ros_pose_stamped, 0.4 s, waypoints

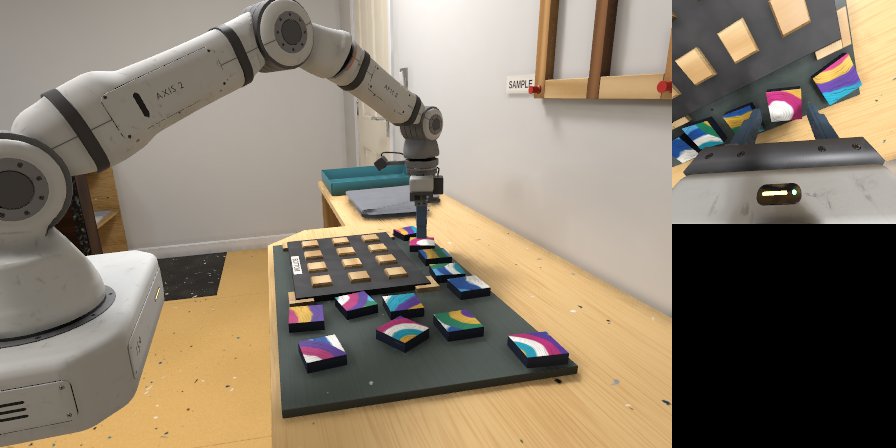R 694 307 860, 0 0 -100, 41 91 1, 66. Base. Camera 311 -566 1156, 20 94 -28, 97 -23 -6
pose: {position: {x: 0.6944, y: 0.3075, z: 0.8604}, orientation: {x: 0.210, y: 0.978, z: 0.002, w: 0.001}}
gripper: {position: 0.0658}
base: {forward: 0.0000, left: 0.0000, turn_left: 0.000}

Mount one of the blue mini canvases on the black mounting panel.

pose: {position: {x: 0.6954, y: 0.3086, z: 0.8301}, orientation: {x: 0.200, y: 0.980, z: 0.002, w: 0.001}}
base: {forward: 0.0000, left: -0.0001, turn_left: 0.001}
